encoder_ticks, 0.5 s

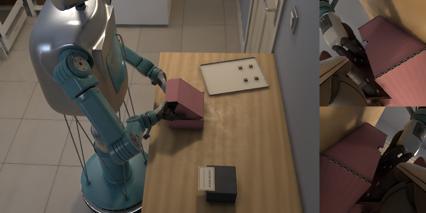R joints 47 37 -116 104 -73 -62 46, 395 -76 93, 98 -1 -18, 4 99 12, 5, tips 14 29 124, 21 48 124, 2 50 125. L joints -12 18 -33 102 -16 6 -56, 399 56 94, 99 -2 -17, 0 99 -12, 0, tips 14 -31 124, 21 -42 123, 3 -46 123. Torso joints 441. Base. Camera 430 -1081 1309, -9 65 -76, 100 7 -5
2581,2469,731,3231,1219,1347,2577,5,14,29,124,21,48,124,2,50,125,1914,2252,1673,3214,1863,2120,1412,0,14,-31,124,21,-42,123,3,-46,123,441,0,0,2048

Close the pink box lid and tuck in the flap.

2538,2513,682,3332,1175,1264,2512,65,15,2,124,20,86,125,4,86,125,1914,2252,1674,3215,1864,2119,1414,0,19,-55,115,18,-29,115,5,-39,120,440,0,0,2048
